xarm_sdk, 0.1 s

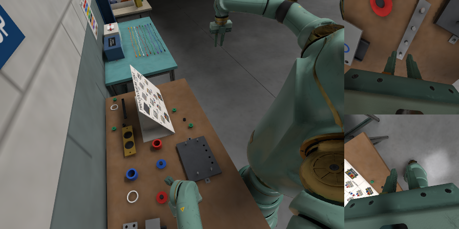R 442 -523 322, 0 0 -100, -87 -50 0, 23. L 301 316 81, 3 -2 -100, -59 -81 0, 24. Base. Camera 227 429 806, 35 -55 -76, -89 -44 -10
right.set_servo_cartesian([441.6, -522.6, 321.7, 179.8, 0.2, -59.9])
right.set_gripper_position(182)
left.set_servo_cartesian([301.3, 315.9, 80.5, 180.0, -1.9, -36.2])
left.set_gripper_position(188)
base.move(0.0, 0.0, 0.0)

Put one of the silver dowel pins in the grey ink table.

right.set_servo_cartesian([442.0, -523.1, 321.3, 179.8, 0.2, -59.9])
left.set_servo_cartesian([292.5, 326.8, 59.2, 180.4, -0.4, -34.2])
base.move(0.0, 0.2, 0.0)
